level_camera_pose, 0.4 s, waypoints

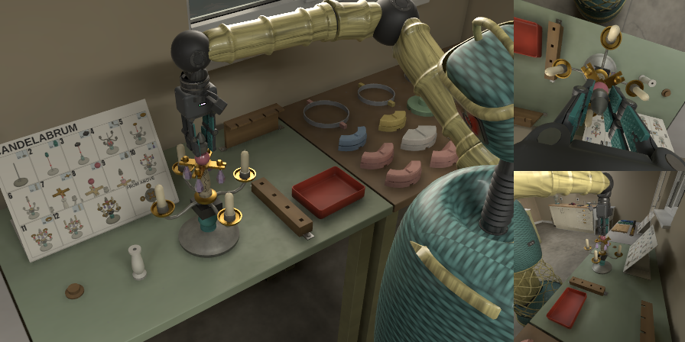R -141 762 1107, 1 100 0, -85 1 -53, 27. Camera 1062, -1 61 79, 100 1 0
R465690527501600500415501447027

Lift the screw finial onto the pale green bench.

R465689527501600500481500402021
